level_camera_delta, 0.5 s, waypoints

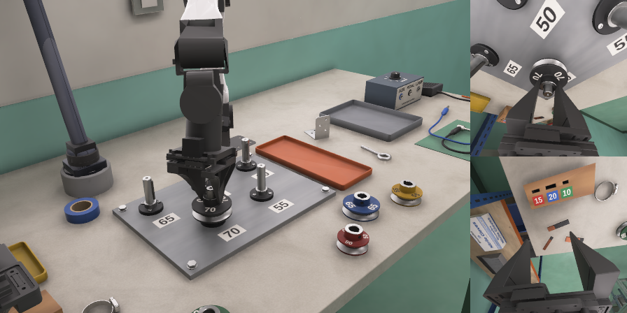R -286 333 315, 0 100 0, 74 0 68, 75. L -55 394 655, -8 97 -25, 94 -1 -33, 29. Camera 454, -2 44 90, 100 4 0

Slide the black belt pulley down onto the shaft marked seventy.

R500500500 L506500496498499498529
